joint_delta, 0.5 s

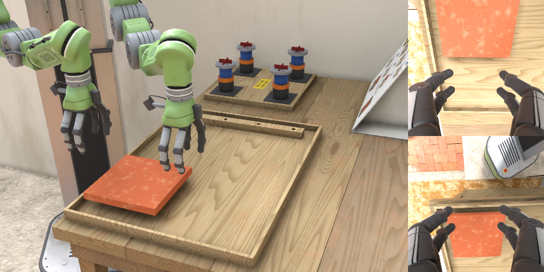R joints -35 17 64 29 124 143 10, 505 105 945, 0 0 -100, -86 51 0, 84, tips 18 -50 147, 18 50 146, -18 50 147, -18 -50 147. L joints 14 43 23 45 122 146 77, 645 338 945, 0 0 -100, -86 51 0, 84, tips 18 50 147, 18 -50 147, -18 -50 147, -18 50 147. Torso joints 689. Base. Camera 1658 302 1515, -89 7 -46, 11 99 -5

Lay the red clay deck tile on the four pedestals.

R500493470524521473521501t500499500i500500500m500500500r500500500 L500499468515531461530501t500500500i500500500m500500500r500500500
